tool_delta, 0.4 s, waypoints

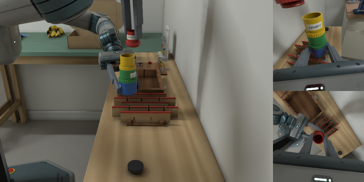R -10 165 798, 6 100 5, 67 0 -75, 38. L -28 335 771, 31 41 -86, -94 0 -34, 58. Base. Camera 427, 0 41 91, 100 0 0

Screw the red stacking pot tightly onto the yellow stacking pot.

R470506498501500489495 L500500499500499501494 B500500500
